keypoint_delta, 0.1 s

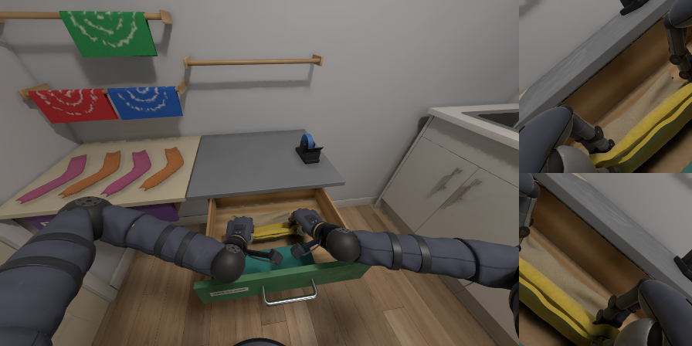R 123 534 348, -12 96 27, -29 -29 91, 3, tips 15 40 125, 25 57 126, 7 59 124, -10 43 56, -22 42 51. L -37 533 320, 5 96 29, -4 29 -96, 4, tips 15 -37 125, 25 -56 127, 6 -57 126, -10 -43 56, -22 -42 51. Base. Head 0 39. Camera 1256, 0 63 78, 100 0 0

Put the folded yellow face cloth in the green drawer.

R499504499503501494506505486t501519492i497489496m500493497r500500500l501499500 L502504500499500491498505483t501479492i496513495m499510496r500500500l500500500 B500500500
